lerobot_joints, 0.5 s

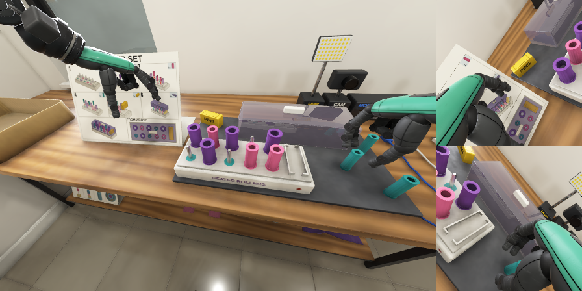R joints 135 81 -96 133 -94 70 -144, 476 -211 136, 1 2 -100, 94 34 1, 36, tips 14 21 125, 24 73 125, 6 72 125, -10 41 66, -21 39 60. L joints 112 79 -67 109 98 -77 2, 537 303 187, 2 0 -100, -86 50 -1, 96, tips 15 9 124, 24 -103 125, 6 -102 125, -10 -40 66, -21 -39 60. Torso joints 107. Base. Camera 231 18 356, 70 17 -69, 18 -98 -6
{"right_j1.pos": 135.1, "right_j2.pos": 81.0, "right_j3.pos": -96.0, "right_j4.pos": 133.2, "right_j5.pos": -93.9, "right_j6.pos": 69.9, "right_j7.pos": -144.0, "right_grip.pos": 38, "right_thumb_x.pos": 14.5, "right_thumb_y.pos": 21.1, "right_thumb_z.pos": 124.7, "right_index_x.pos": 24.0, "right_index_y.pos": 72.5, "right_index_z.pos": 125.3, "right_middle_x.pos": 6.1, "right_middle_y.pos": 72.3, "right_middle_z.pos": 125.4, "right_ring_x.pos": -10.2, "right_ring_y.pos": 40.5, "right_ring_z.pos": 65.8, "right_little_x.pos": -21.2, "right_little_y.pos": 39.1, "right_little_z.pos": 59.9, "left_j1.pos": 112.3, "left_j2.pos": 78.8, "left_j3.pos": -67.4, "left_j4.pos": 108.7, "left_j5.pos": 98.1, "left_j6.pos": -76.6, "left_j7.pos": 1.6, "left_grip.pos": 100, "left_thumb_x.pos": 15.4, "left_thumb_y.pos": 9.0, "left_thumb_z.pos": 123.9, "left_index_x.pos": 24.2, "left_index_y.pos": -102.6, "left_index_z.pos": 125.3, "left_middle_x.pos": 6.2, "left_middle_y.pos": -102.3, "left_middle_z.pos": 125.3, "left_ring_x.pos": -10.1, "left_ring_y.pos": -40.5, "left_ring_z.pos": 66.0, "left_little_x.pos": -21.1, "left_little_y.pos": -39.0, "left_little_z.pos": 59.7, "t1.pos": 107.1, "forward.pos": 0.0, "left.pos": 0.0, "turn_left.pos": 0.0}

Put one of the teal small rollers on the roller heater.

{"right_j1.pos": 130.5, "right_j2.pos": 96.7, "right_j3.pos": -94.8, "right_j4.pos": 130.7, "right_j5.pos": -95.7, "right_j6.pos": 70.0, "right_j7.pos": -155.6, "right_grip.pos": 38, "right_thumb_x.pos": 14.5, "right_thumb_y.pos": 20.7, "right_thumb_z.pos": 124.8, "right_index_x.pos": 23.9, "right_index_y.pos": 72.8, "right_index_z.pos": 125.8, "right_middle_x.pos": 6.0, "right_middle_y.pos": 71.5, "right_middle_z.pos": 125.3, "right_ring_x.pos": -10.3, "right_ring_y.pos": 40.6, "right_ring_z.pos": 66.6, "right_little_x.pos": -21.1, "right_little_y.pos": 39.3, "right_little_z.pos": 59.6, "left_j1.pos": 112.3, "left_j2.pos": 78.8, "left_j3.pos": -67.4, "left_j4.pos": 108.7, "left_j5.pos": 98.1, "left_j6.pos": -76.6, "left_j7.pos": 1.6, "left_grip.pos": 100, "left_thumb_x.pos": 15.5, "left_thumb_y.pos": 9.1, "left_thumb_z.pos": 123.9, "left_index_x.pos": 24.2, "left_index_y.pos": -102.7, "left_index_z.pos": 125.8, "left_middle_x.pos": 6.1, "left_middle_y.pos": -102.0, "left_middle_z.pos": 124.8, "left_ring_x.pos": -10.1, "left_ring_y.pos": -40.5, "left_ring_z.pos": 66.2, "left_little_x.pos": -21.6, "left_little_y.pos": -38.8, "left_little_z.pos": 59.8, "t1.pos": 107.1, "forward.pos": 0.1, "left.pos": -0.1, "turn_left.pos": 0.0}
